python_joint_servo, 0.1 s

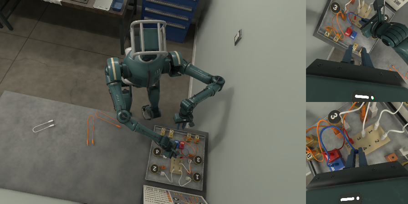R joints 76 -2 -86 50 72 -47 6, 634 119 862, 41 45 -79, 74 -67 0, 11. L joints 107 41 -88 107 89 -89 61, 487 147 1061, 34 -3 -94, -8 -100 0, 27. Torso joints 356. Base. Camera 753 -244 2203, -37 20 -91, 22 97 12
right.servo_j([1.329, -0.032, -1.494, 0.878, 1.265, -0.825, 0.106])
right.gripper.move(0.011)
left.servo_j([1.873, 0.722, -1.538, 1.871, 1.551, -1.552, 1.071])
left.gripper.move(0.027)
torso.move(0.356)
base.move(0.000, 0.000, 0.000)

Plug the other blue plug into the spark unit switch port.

right.servo_j([1.328, -0.034, -1.494, 0.876, 1.264, -0.823, 0.106])
right.gripper.move(0.000)
